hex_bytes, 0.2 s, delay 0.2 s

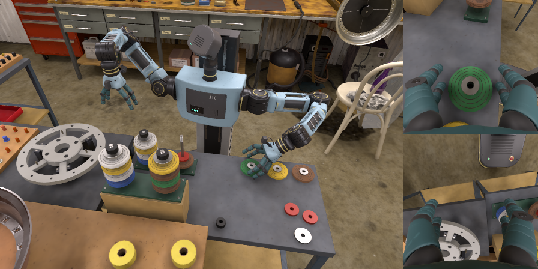R -341 625 897, 0 100 0, 96 0 -29, 112, tips 19 -66 131, 19 66 131, -19 66 131, -19 -66 131. L 203 799 713, -77 64 -5, -7 0 100, 97, tips 19 56 131, 19 -57 131, -19 -57 131, -19 57 131. Base. Camera 1610, 0 67 74, 100 -1 0

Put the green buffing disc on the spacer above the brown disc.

80080080080080080000080080080080080080080080080080080080080080080080080080048A8007C68008008018018008418008007CC800800800800
